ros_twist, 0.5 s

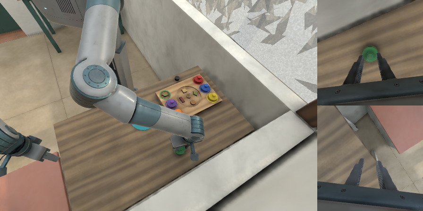R 657 73 99, 0 0 -100, -5 -100 0, 38. L 464 632 64, 0 0 -100, 48 -88 0, 39. Base. Camera 681 547 804, -49 -9 -87, -23 97 3

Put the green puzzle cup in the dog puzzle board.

right_twist: {linear: {x: 0.000, y: 0.000, z: 0.000}, angular: {x: 0.00, y: 0.00, z: 0.00}}
right_gripper: {position: 0.038}
left_twist: {linear: {x: -0.001, y: 0.000, z: -0.037}, angular: {x: -0.01, y: -0.01, z: 0.00}}
left_gripper: {position: 0.039}
cmd_vel: {linear: {x: 0.000, y: 0.000}, angular: {z: 0.000}}
